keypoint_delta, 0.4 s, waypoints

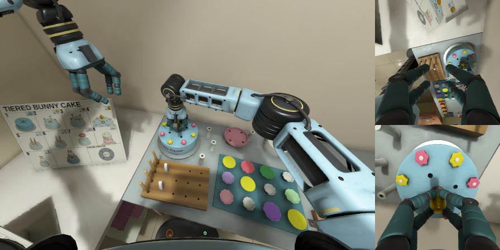R -45 450 395, 0 99 13, -100 0 -2, 3, tips 19 -8 130, 19 11 131, -19 12 131, -19 -11 131. L -236 216 308, 16 98 -8, 45 0 90, 29, tips 19 23 131, 19 -22 131, -19 -22 131, -19 23 131. Base. Camera 579, 0 75 66, 100 0 0

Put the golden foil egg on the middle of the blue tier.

R501509500496500500505500501t500503499i500495498m500493497r500505498 L500500500502500504498500496t500500500i500500501m500500501r500500500 B500500500
